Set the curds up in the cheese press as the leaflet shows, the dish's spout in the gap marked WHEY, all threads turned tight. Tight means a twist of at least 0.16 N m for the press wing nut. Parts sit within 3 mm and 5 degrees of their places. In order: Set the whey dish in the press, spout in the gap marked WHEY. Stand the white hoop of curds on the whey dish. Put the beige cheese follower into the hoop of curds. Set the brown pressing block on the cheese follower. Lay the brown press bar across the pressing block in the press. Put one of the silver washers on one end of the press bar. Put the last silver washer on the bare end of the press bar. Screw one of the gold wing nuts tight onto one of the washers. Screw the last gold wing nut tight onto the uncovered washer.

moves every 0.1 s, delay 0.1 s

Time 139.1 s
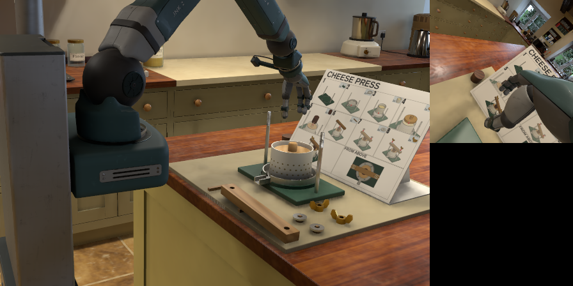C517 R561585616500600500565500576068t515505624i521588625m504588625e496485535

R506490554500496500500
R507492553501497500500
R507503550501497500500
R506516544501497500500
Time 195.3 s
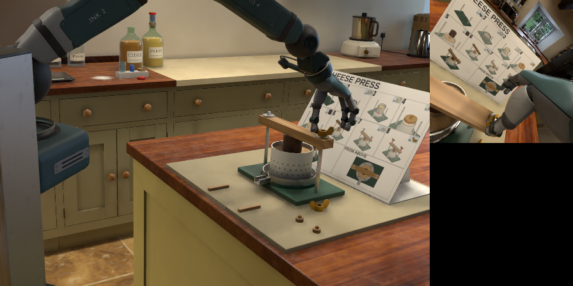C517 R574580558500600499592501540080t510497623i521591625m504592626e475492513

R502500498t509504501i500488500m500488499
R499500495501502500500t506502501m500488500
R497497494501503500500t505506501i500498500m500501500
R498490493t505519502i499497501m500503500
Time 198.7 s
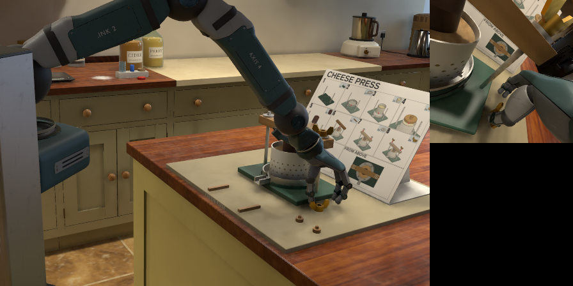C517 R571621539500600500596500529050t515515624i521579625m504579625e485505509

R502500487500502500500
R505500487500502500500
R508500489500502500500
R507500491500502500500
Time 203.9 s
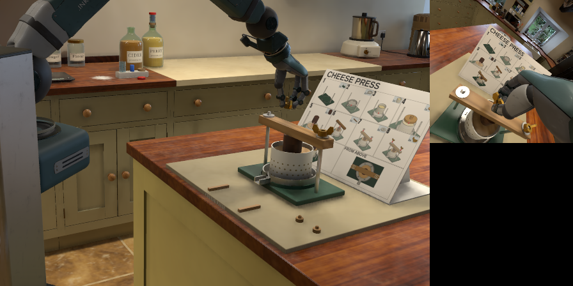C517 R549572582495600508590501544012t516534624i521560625m504562625e460481518

R483512540500493500500
R488514527501496500500
R493512514501498500500
hold
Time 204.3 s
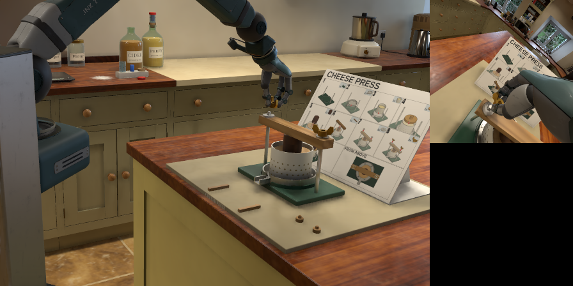C517 R542576598494600508585501552012t516534624i521560625m504562625e461486526

hold
hold
R500500500
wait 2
R498500499500499498500
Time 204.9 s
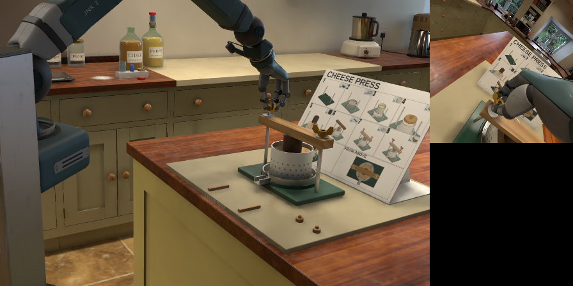C517 R541578600494600508585501553012t516534624i521560625m504562625e461486527

R497500497500497497500t500519493m501491496
R496500496500497496500
R497501497500497497500
R498504498500498498500
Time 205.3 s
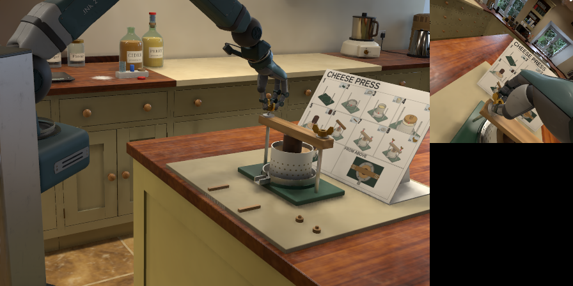C517 R540578599498600508583498556012t515534624i521559625m504562625e460485526

R499506499
R500504500
hold
hold
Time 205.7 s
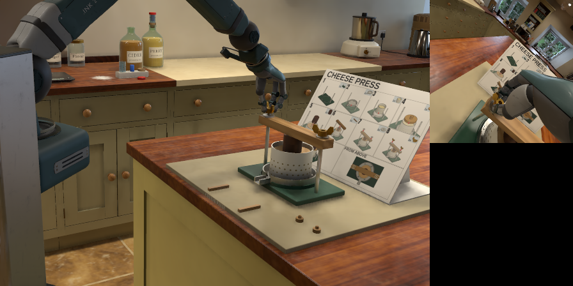C517 R540580598499600508582496557012t515534624i521559625m504562625e460485526

Rt501515495i499492497m500493497
R502500501t500505499i500497499m500497499
R509497509498497500500t500499500i500501500m500501500
R516496519495494499500t500497500i500504500m500503500
R514497526495492499500t500499499i500507500m500507500
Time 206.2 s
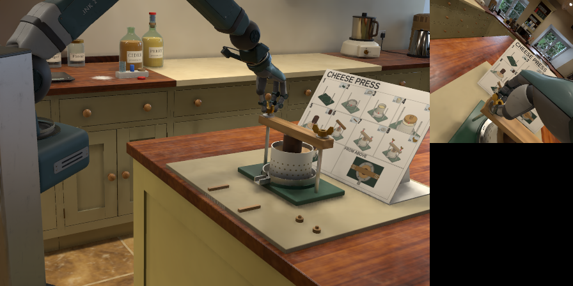C517 R541579599499600507581497558016t514529625i521558625m504561625e461486527

R509500528495492499500t501495498i500517501m500516500
R511500524497494499500t499486497i500527500m500521500
R514501517t500479498i500524500m500520500
R518499508500500499500t500486500i500515500m500515500
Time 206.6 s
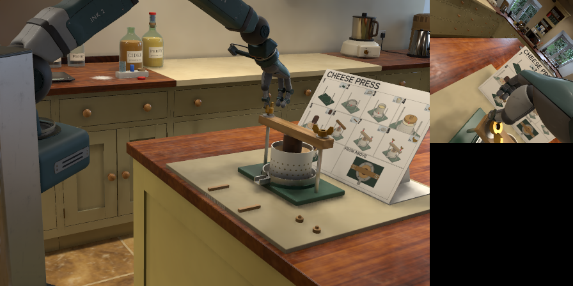C517 R546579609499600499575501566045t515516625i521576626m504577625e465495532

R520499501501502500500m500508500
R519500492501503500500
R517500485501503500500
R510499479500503500500t497502500
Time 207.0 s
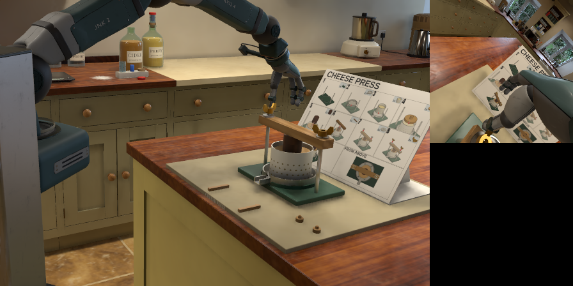C517 R553579610500600500577500564075t517501624i521591626m504591625e469501534

R502499478500503500500
R492500480
R485500484t497499500
R480500492500499500500t497498500
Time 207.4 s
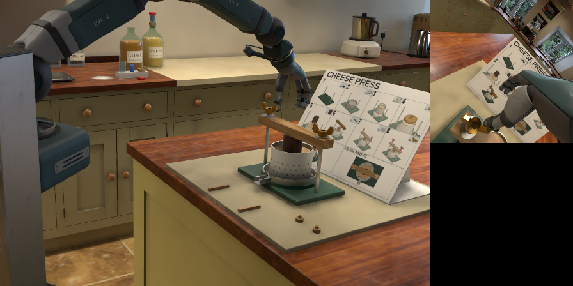C517 R555579601500600500579500561072t516504625i521591626m504591625e468496530

R478500500500497500500
R480501509500496500500t500497499
R483501516500496500500
R490501521500497500500t503497500
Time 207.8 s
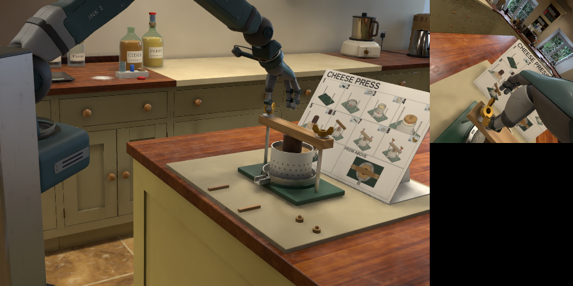C517 R547579601500600500577500564072t512504625i521591626m504591625e464491528

R498500522500498500500t504498500
R507500520t505500500
R515500516500500500500t505502500
R520501508500501500500t504504501
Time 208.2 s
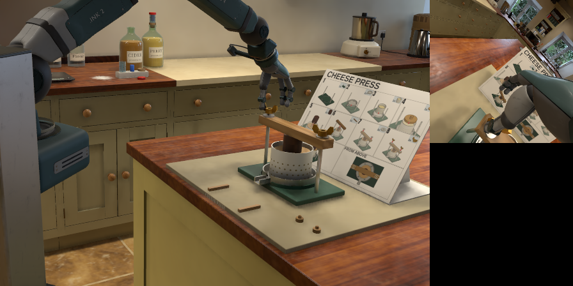C517 R545579609500600500575500566078t513498624i521591626m504591625e464495532

R522500500500502500500
R520500491500503500500t500504501
R516499485500503500500t498504500
R509500480500503499500t497504500
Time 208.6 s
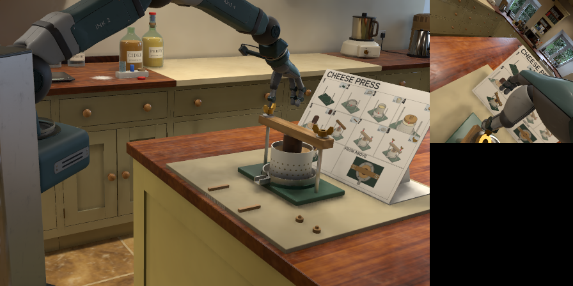C517 R553579610500600500576501564075t519501624i521591626m504591625e469501534

R502499478501503499500t496502500
R493500480t495501500
R486500484t495499500
R480501492499499500500t496497500
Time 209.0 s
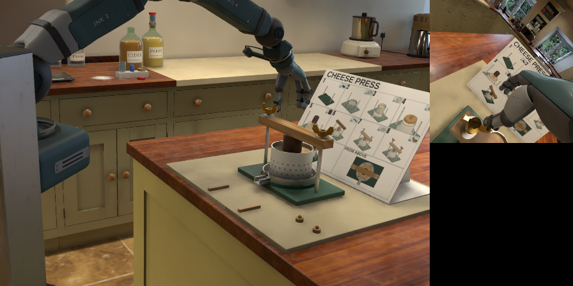C517 R555579602500600501579499561070t517506625i521591626m504591625e468496530

R478501499499498501500
R479500509499497500500t499495499
R483500516500496500500t501495499
R490501521500496500500
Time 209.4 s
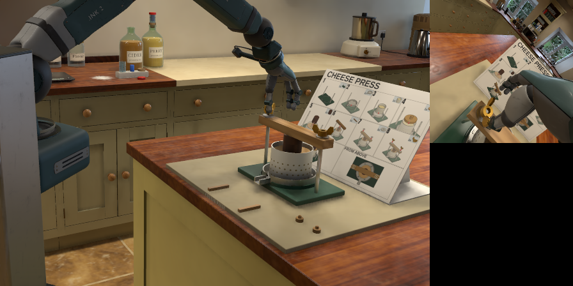C517 R547579600500600500577500563071t511505625i521591626m504591625e464491529

R498501522t504497500
R507501520t505500500
R515500516500500500500t505501501
R520500508500501500500t504503501
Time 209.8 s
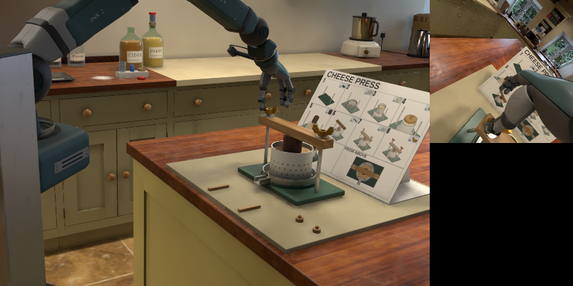C517 R545579609500600500575500566078t513498624i521591626m504591625e464495533

R522500500500502500500t502504501
R520500491500503500500t501506501
R516500485500503499500t499506500
R509499480501503499500t497505500
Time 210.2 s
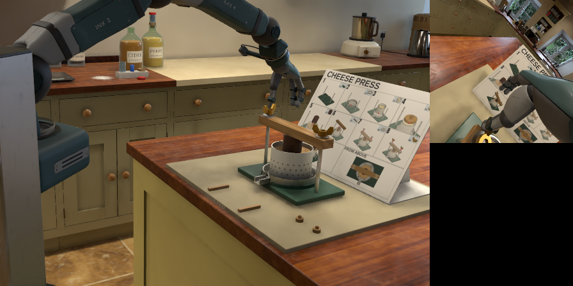C517 R553579610500600499576501564076t519500624i521591626m504591625e469501534

R502499478500503500500
R492499481t495501500
R487500486500500500500t495499500
R489500493t496497500
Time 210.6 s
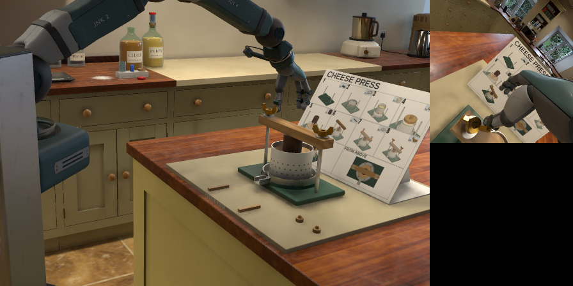C517 R555579602500600500579500561070t517506625i521591626m504591625e468497530

Rt497495499
Rt499495499
R499501500t500495499
Rt501495500
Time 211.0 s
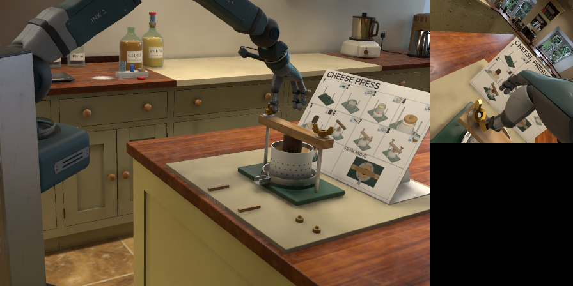C517 R552579600500600500579500562071t513505624i521591626m504591625e467494529

hold
Rt502496500
hold
Rt502497500
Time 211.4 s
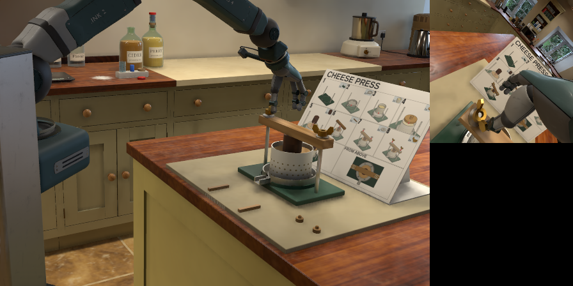C517 R552579600500600500579500562074t513502624i521591626m504591625e467494529

Rt503497500
hold
hold
Rt503499500
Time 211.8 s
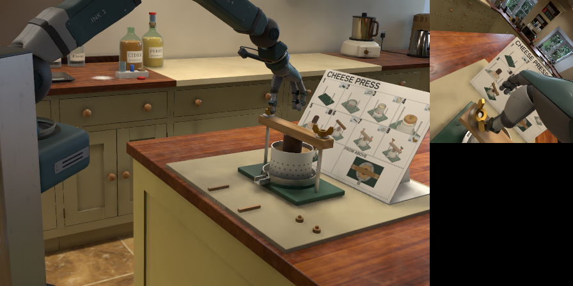C517 R552579600500600500579500562076t514501624i521591626m504591625e467494529

hold
R492499499t503500500
R484499500500499500500
R481499506500497500500t502500499
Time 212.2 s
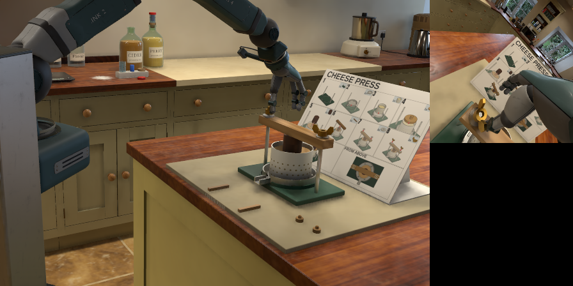C517 R551579600500600500579500562075t515501625i521591626m504591625e466493529

R483500514500496500500
R490501520500497500500
R498501522500498500500t503500500
R506500520
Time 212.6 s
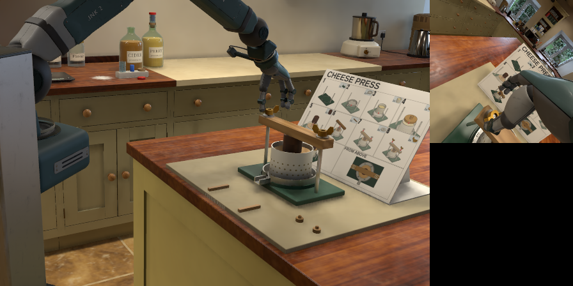C517 R544579604500600500576500565076t515501623i521591626m504591625e463492530

R514500517t503502501
R519500509t501503501
R522500501500502500500
R520500492500503500500
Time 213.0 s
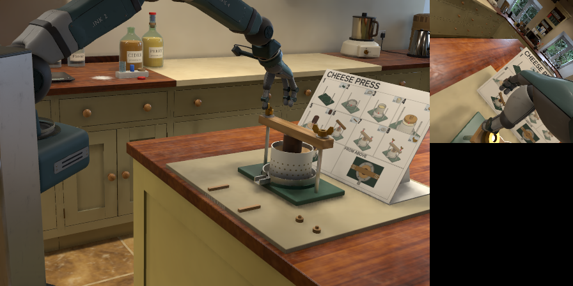C517 R549579611500600500575500566077t518499624i521591626m504591625e467499534

R517500485501503499500t498504500
R510500480500503499500t497503500
R503499478500503500500t496503500
R494499480t495501500
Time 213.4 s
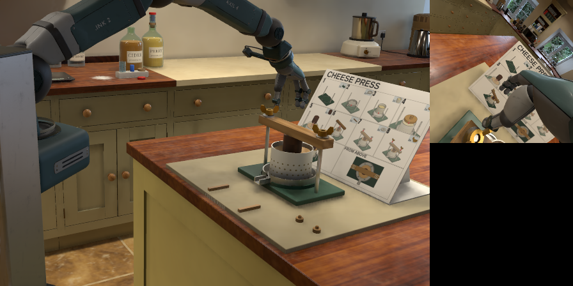C517 R556579606500600500578500563072t519504625i521591626m504591625e469500532

R486500483t495499500
R480501491500499500500
R478501499500498500500t497496500
R480501508500497500500t499495499
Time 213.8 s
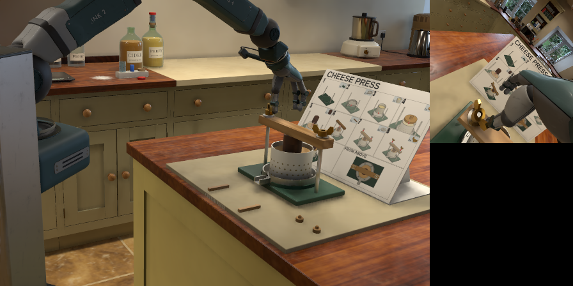C517 R551579599500600500579500562069t514507625i521591626m504591625e466493528

R483501515500496500500t501495499
R490501520500497500500t503495499
R497500521500497500500t504497500
R503500517t505499501
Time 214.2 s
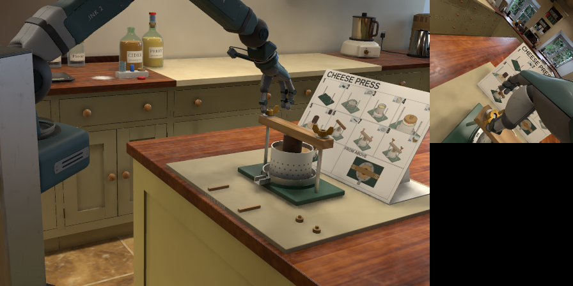C517 R544580604500600500576500565075t510501624i521591626m504591625e463492530

R507500512t505501501
R509500507t505503501
R510500505500501500500t505507501
R508500503t504510501
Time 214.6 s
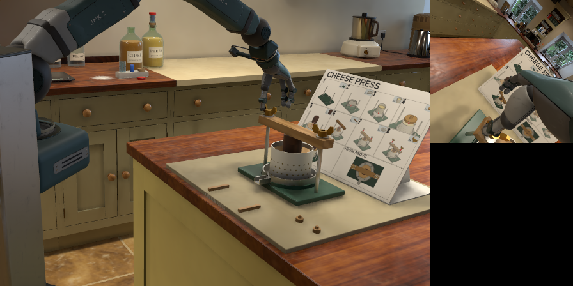C517 R546580609500600500575500567082t514494623i521591626m504591625e465496533

Rt503512501
Rt502514501
Rt501516501
Rt501517501
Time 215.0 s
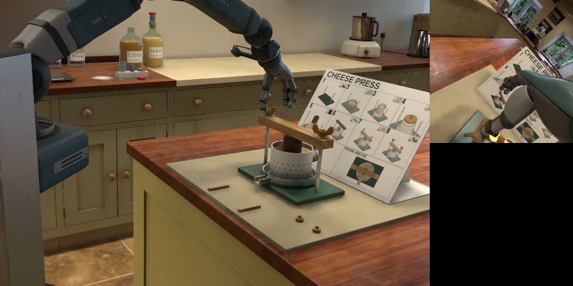C517 R547580609500600499575500566082t516494623i521591626m504591625e466497533

Rt501518501
Rt501519501
Rt500513502i500507500m500507500
R500500501t500511503i500508500m500508500
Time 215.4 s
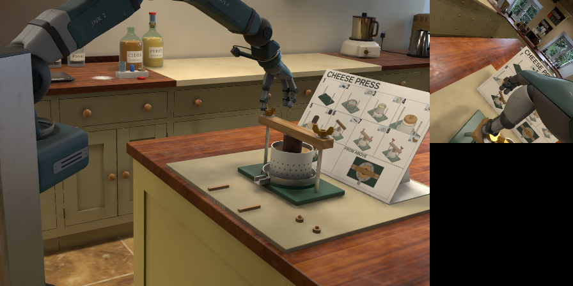C517 R547580609500600499575501566081t516496624i521591626m504591625e466497533

R495500498
R494495497
R496488498500500500500
R498482499t500504501
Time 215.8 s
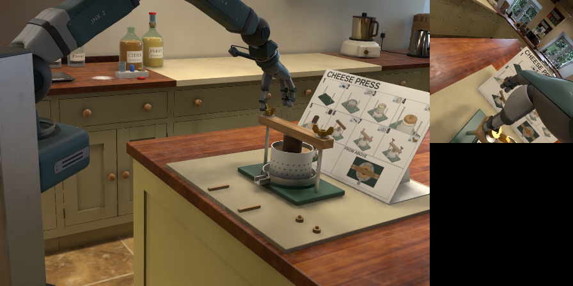C517 R545579609500600500575500566083t516501626i521599626m504599625e464495533

R499480500t499501500
R498479499t499498500
R495478496t499492498
R485474487t499491498
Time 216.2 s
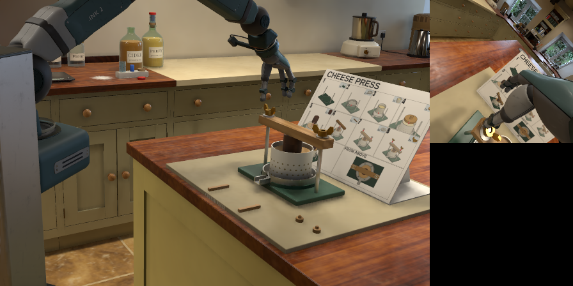C517 R544572609500600500575500566080t516504626i521599626m504599625e462491531

R475470478
R473475477t500496499
R484487486
R496498496
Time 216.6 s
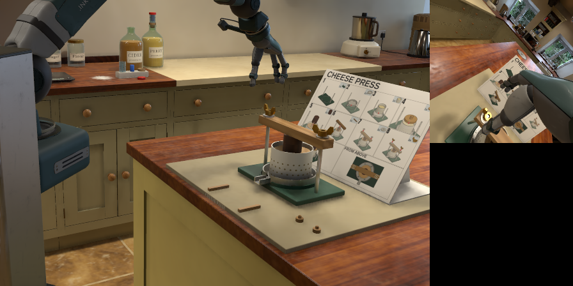C517 R536561602500600500575499566089t515495625i521599626m504599625e455480524

hold
hold
hold
hold
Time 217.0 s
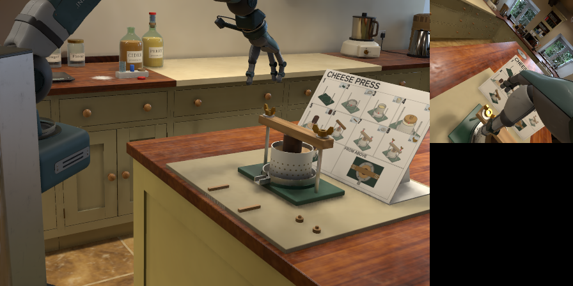C517 R535560601500600500575500566090t515494624i521599626m504599625e454479523

hold
hold
R500501500
hold
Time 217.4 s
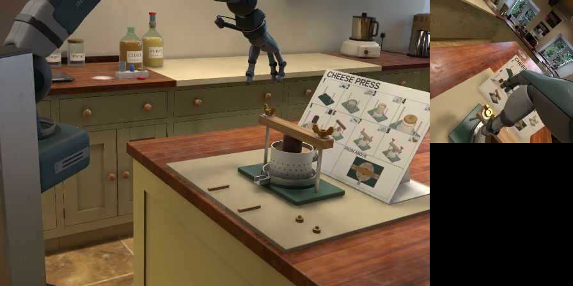C517 R535560601500600500575500566090t515494624i521599626m504599625e454479523

hold
hold
hold
hold
